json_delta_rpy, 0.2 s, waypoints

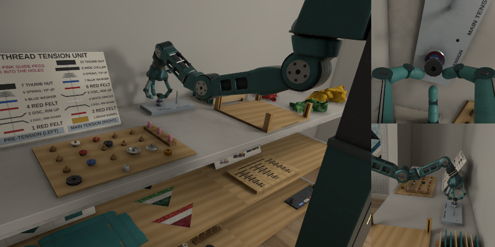R 725 48 64, 6 0 -100, -95 30 -5, 35, tips 0 -26 136, 23 13 136, -22 13 137. Base. Camera -268 725 431, 69 -61 -37, -63 -77 9

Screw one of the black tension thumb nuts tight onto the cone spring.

{"arm": {"position": {"x": 4.4, "y": -22.9, "z": 1.2}, "rotation": {"roll": -0.3, "pitch": 0.3, "yaw": 4.0}, "thumb": {"thumb_x": 0.0, "thumb_y": -0.3, "thumb_z": 0.1}, "index": {"index_x": -1.7, "index_y": -0.4, "index_z": -0.1}, "middle": {"middle_x": -0.8, "middle_y": -0.1, "middle_z": -0.4}}}
